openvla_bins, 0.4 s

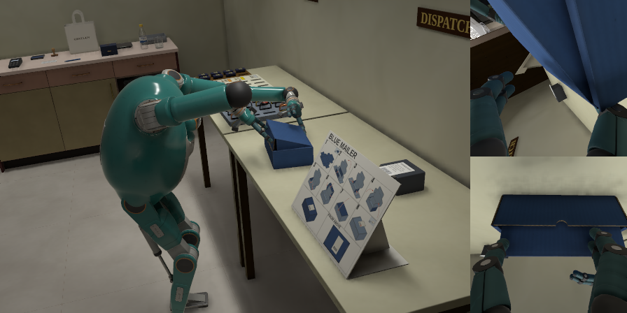R 131 -93 2019, 72 61 35, -13 -37 92, 126, tips 0 -73 145, 12 72 147, -12 72 147. L 276 -143 2112, 5 64 -76, 49 65 58, 112, tips 0 65 145, 12 -63 147, -12 -63 147. Base. Camera 879, -9 -91 -41

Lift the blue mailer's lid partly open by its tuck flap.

139 93 114 129 129 124 255 128 128 128 128 128 128 128 127 128 128 128 128 128 128 128 223 128 127 129 128 128 128 128 128 128 128 128 128
